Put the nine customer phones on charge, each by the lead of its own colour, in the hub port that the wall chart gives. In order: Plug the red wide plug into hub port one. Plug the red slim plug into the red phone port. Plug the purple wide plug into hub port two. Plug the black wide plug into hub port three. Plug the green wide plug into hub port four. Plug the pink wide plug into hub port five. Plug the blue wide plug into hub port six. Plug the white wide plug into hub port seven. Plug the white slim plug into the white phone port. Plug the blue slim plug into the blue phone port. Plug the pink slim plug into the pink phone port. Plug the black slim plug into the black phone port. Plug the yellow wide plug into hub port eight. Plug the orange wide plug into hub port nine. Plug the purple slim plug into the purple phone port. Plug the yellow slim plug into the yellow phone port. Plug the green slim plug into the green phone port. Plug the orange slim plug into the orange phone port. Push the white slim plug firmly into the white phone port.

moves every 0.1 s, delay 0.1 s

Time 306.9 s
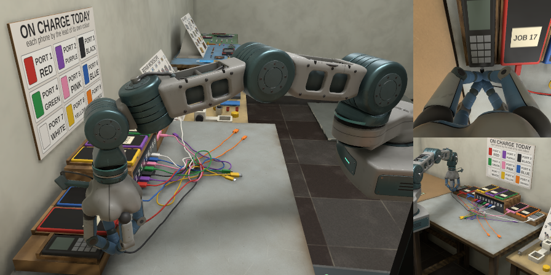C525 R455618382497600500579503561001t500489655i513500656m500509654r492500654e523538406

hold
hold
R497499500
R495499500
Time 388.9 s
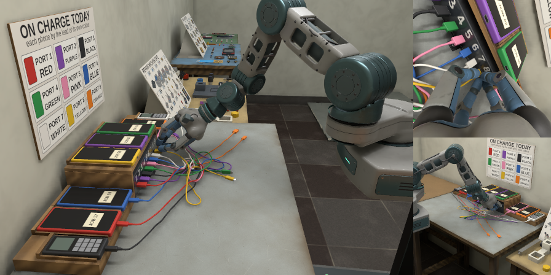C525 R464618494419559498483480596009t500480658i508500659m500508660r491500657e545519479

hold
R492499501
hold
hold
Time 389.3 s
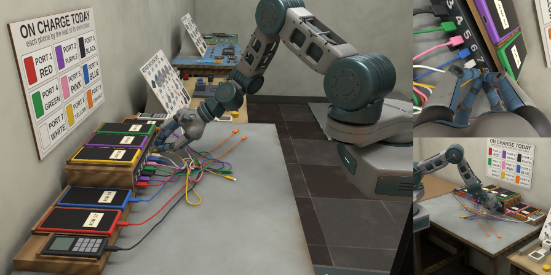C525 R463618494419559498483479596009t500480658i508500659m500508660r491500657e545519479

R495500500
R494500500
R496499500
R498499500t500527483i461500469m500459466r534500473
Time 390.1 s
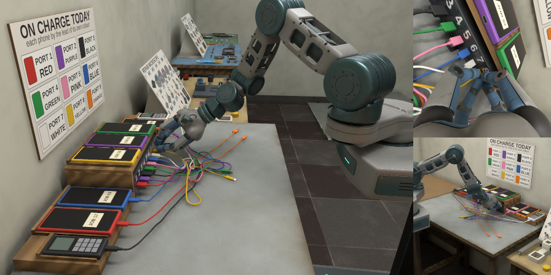C525 R463617494418557499484479596011t500480658i510500658m500510658r490500656e545520479

R501496498501500507500t500495501i511500501
R503495498500500507500
R505493499500500505500
R509490499i501500500
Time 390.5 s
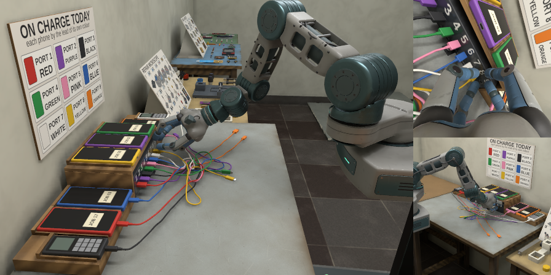C525 R463615493413549499486476596023t500479657i521500658m500521657r478500657e547523481

R512486499r501500500
R514485499r501500500
R509490499
hold
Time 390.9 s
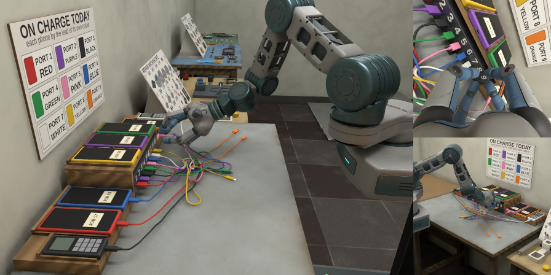C525 R468609493412548499486476596023t500479657i522500657m500521657r478500658e551518480

hold
R500500501
hold
hold
R505496503501505500500t500501500i497500499m500497499r503500499
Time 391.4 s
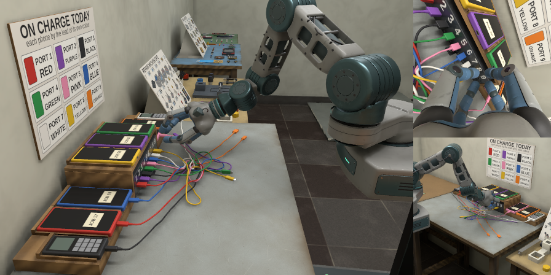C525 R469609493412548499486476596023t500479657i522500657m500521657r478500658e552518480

R510492507501510499500t500504498i492500497m500493497r508500497
R514489509502514498500t500501500i497500499m500498499r503500499
R516488511502517498500i501500501m500502501r499500501
R518488512502519498500
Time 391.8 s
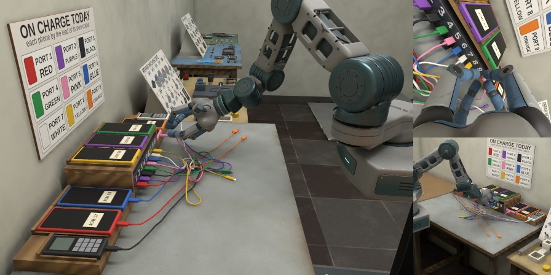C525 R473605497414549514501474597017t500481656i517500656m500517656r483500656e554512476

R518489512502519497500e503476468
R518492512502519497500
R518494511502519497500i501500500r499500500
R518496512502520496500
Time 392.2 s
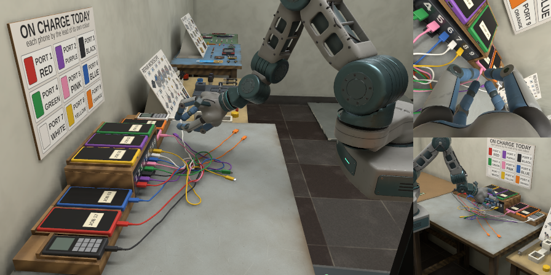C525 R482601502423552538526472592022t500480657i520500658m500521657r480500658e555503464

R517497513502520496500
R517497513502520497500
R518498513502520496500
R517499513501520496500
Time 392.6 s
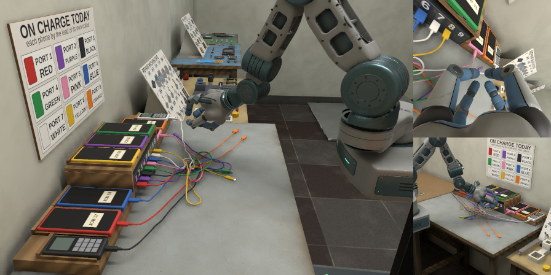C525 R489600508439554558549468581022t500480657i520500657m500521657r480500657e552500452

R517500513501520496500
R517501514501520496500
R517502513501520497500
R517504513500520497500
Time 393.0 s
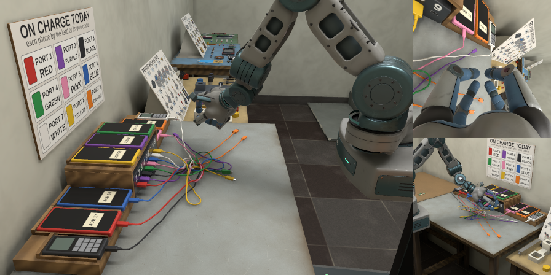C525 R497601514460556572568465565022t500480657i521500657m500521657r480500657e549502444

R517504513500520496500
R517505513500520496500
R517506513499520496500
R517507514499520497500
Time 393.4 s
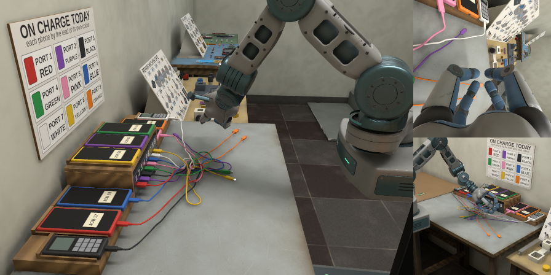C525 R506603520485558580581462544022t500480657i521500657m500521657r480500657e544507442

R516508514499519497500
R516510513499519497500
R517512514498519497500
R517514514498518497500
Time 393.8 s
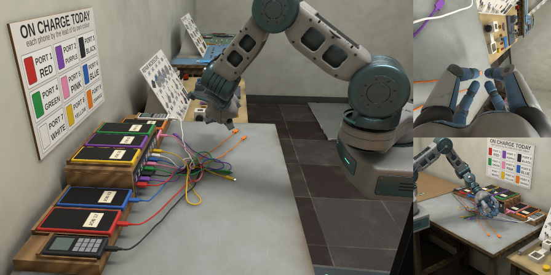C525 R514606526510560579589459520022t500480657i521500657m500521657r479500657e537513446

R517516514498518497500
R516517514498518498500
R515518514498517498500
R513515511498514499500
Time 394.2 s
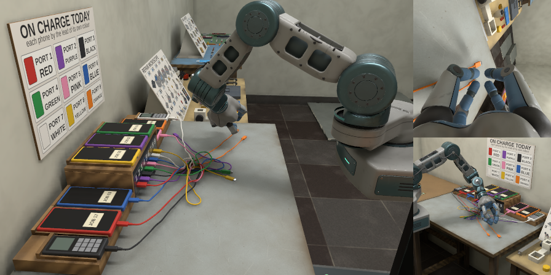C525 R521613532533562571590456497022t500480657i521500657m500521657r480500657e530521454

R510511508498511499500
R505505505499506499500
R502502502
hold
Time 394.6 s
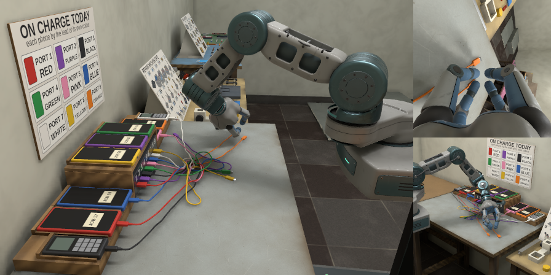C525 R525618535544562565588454486022t500480657i521500657m500521657r480500657e526527460

hold
R500502511500501501500
R500505520
R500506520499501500500
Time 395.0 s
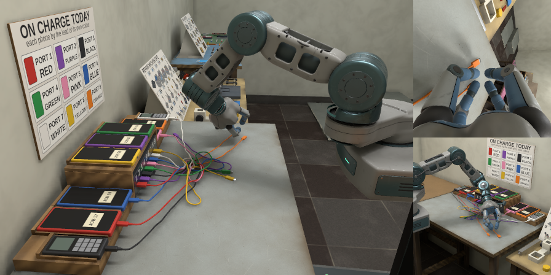C525 R525618537544563565588455485022t500480657i521500657m500521657r480500657e526528461

R500505515499501500500
R500504509
R500506506
R499507503
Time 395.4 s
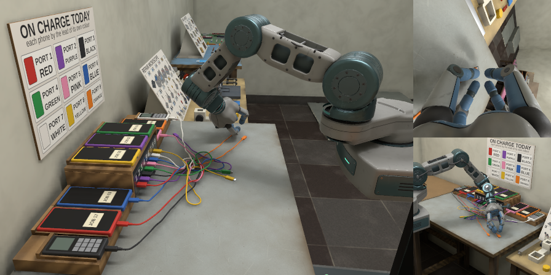C525 R525620543544563563588454484022t500480657i521500657m500521657r480500657e525530467

R500507501
R501507500
R500506500t500504500i495500500m500495500r505500500
R500504500
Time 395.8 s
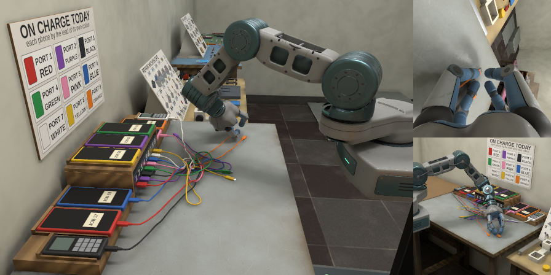C525 R525624544544563564588454484022t500480657i520500657m500521657r480500657e524533468

R500502500t500504500i495500500m500495500r505500500
Rt500500501i495500500m500495500r506500500
R500502500i495500500m500495500r507500499
Rt500499500i495500500m500495500r507500499
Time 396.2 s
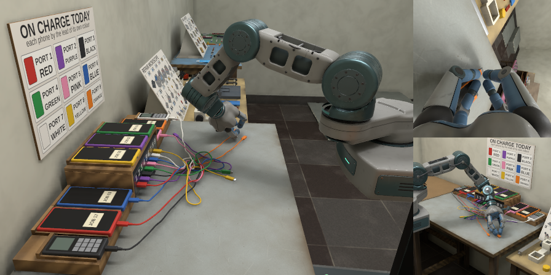C525 R525624543544563564588455484013t500482658i515500658m500515658r483500659e524533468

Ri495500500m500495500r508500499
Ri495500500m500495500r508500499
Ri494500500m500494500r508500499
R500500501t500505498i492500496m500492496r510500495
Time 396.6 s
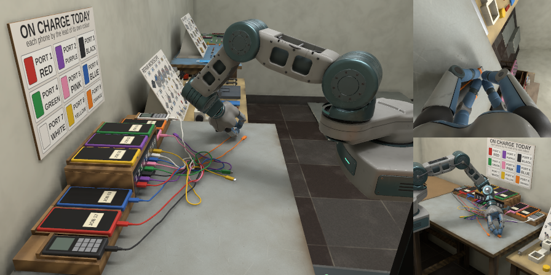C525 R525624543544563564588455484011t500481658i511500659m500511659r487500659e524533468

R500497501t500515493i478500486m500478486r523500485
R500492501t500524486i467500473m500466473r535500473
R501486500t500525485i467500473m500466473r535500472
R501483500t500520489i476500483m500474482r526500482
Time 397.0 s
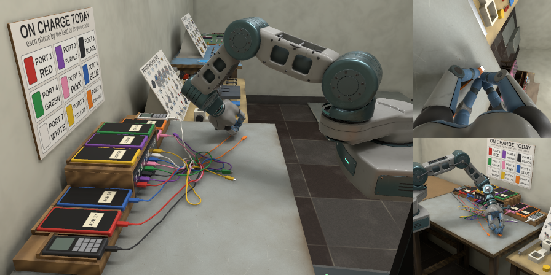C525 R525622544544563564588455484010t500480658i508500657m500509658r491500658e524532468

R500482500t500515493i484500490m500482489r517500490
R500489500
R500496500i484500490m500482489
hold
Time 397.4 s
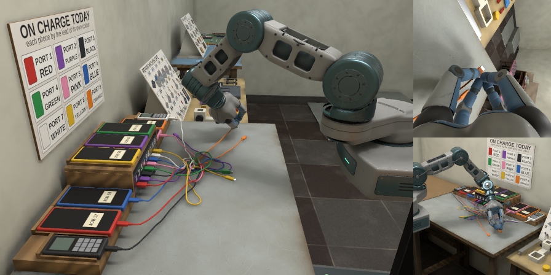C525 R525616543544563564588455485011t500480659i508500657m500510658r491500657e526527467

hold
R496498497500496501500
R492497493500491502500
R488496489500486503500
R486496488500483503500
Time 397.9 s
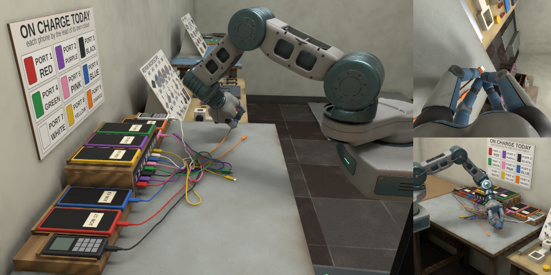C525 R523615542539564566589456490011t500480659i508500657m500510658r491500657e527525465

R485495488499482503500e517484482
R485495487499482503500t500516492i482500488m500480487r519500488
R485495487499482503500t500518490i478500485m500476484r522500485
R484496487498482503500t500516492i482500488m500480487r519500488
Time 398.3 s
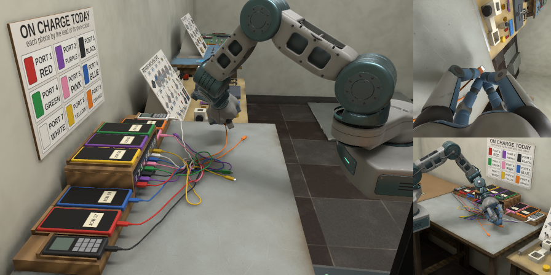C525 R516613537518566573590460514011t500480658i508500657m500510658r491500657e533518457

R484496488498482503500t500518490i479500486m500476485r522500485
R485496487498482503500t500521488i475500482m500473481r525500482
R486497487497482503500t500523487i472500479m500470478r529500479
R486498487497482503500t500526485i469500476m500467475r531500476
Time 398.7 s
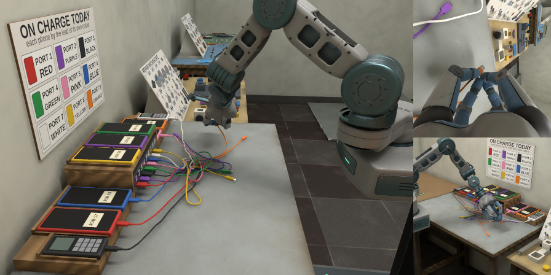C525 R509612532495568573585464539011t500480658i508500657m500510658r491500657e540511454

R486498487498482502500t500528483i467500473m500464472r534500473
R486499486498482502500
R486500486497482502500
R487500486496482502500
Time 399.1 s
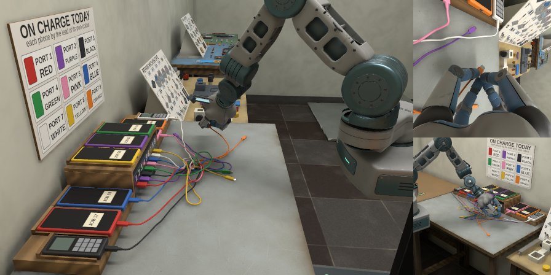C525 R502611525474569567572468561011t500480658i507500656m500510657r492500656e546506454

R487500486496482502500
R487501486497481502500
R487501487497481502500
R486500487496482501500
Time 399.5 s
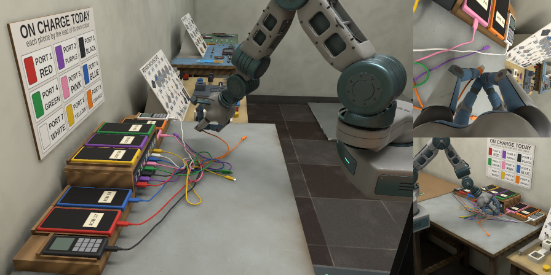C525 R496611519456571554554473580011t500480658i507500656m500510657r492500656e550502458

R486501487496482501500
R485502486496481501500
R483503487496481501500
R482504487496481500500
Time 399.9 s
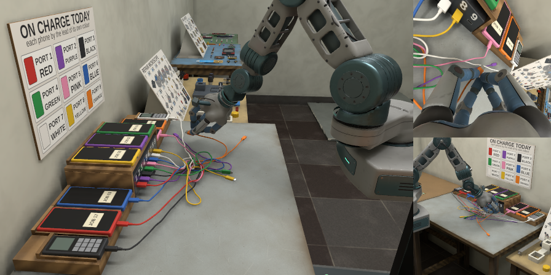C525 R489611512442573537531477592011t500480658i507500656m500510657r492500656e553501464

R480506487496481500500
R479508487496482500500
R479509488496482500500
R480509489497483500500e491516516
